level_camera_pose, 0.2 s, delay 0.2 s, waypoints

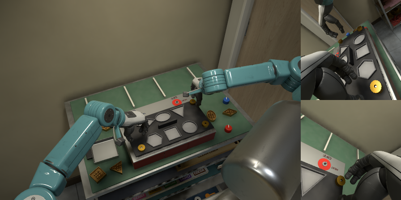R 161 709 655, -1 100 0, -3 0 100, 34, tips 15 22 124, 24 71 125, 6 71 125. L -71 710 492, 0 100 0, -74 0 -68, 34, tips 15 -22 124, 24 -71 125, 7 -71 126. Base. Camera 1683, -2 73 68, 100 3 0
R540677414499600500497500600034t500500500i500500500m500500500 L482678373500600500426500432034t500500500i500500500m500500500 B500500500

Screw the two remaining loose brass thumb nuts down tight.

R544676400499600500469500595034 L476676385500600500449500414034
